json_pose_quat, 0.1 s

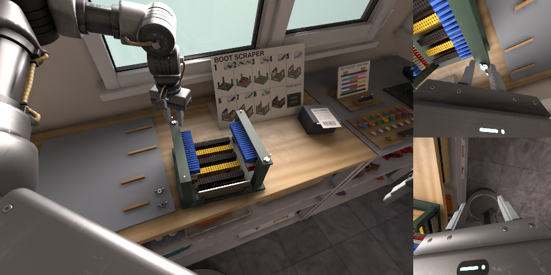R 421 -305 225, 0 0 -100, -44 -90 0, 68. L 511 302 181, 0 0 -100, -6 100 0, 31. Base. Camera 122 30 630, 61 25 -76, 38 -93 0
{"right": {"position": [0.421, -0.305, 0.225], "rotation": [0.000, 0.974, -0.225, 0.001], "gripper": 0.068}, "left": {"position": [0.511, 0.302, 0.181], "rotation": [0.002, 0.028, -1.000, 0.000], "gripper": 0.031}, "base": [0.000, 0.000, 0.000]}

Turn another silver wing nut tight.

{"right": {"position": [0.422, -0.306, 0.225]}, "left": {"position": [0.511, 0.306, 0.181], "rotation": [0.002, 0.027, -1.000, 0.000], "gripper": 0.027}}
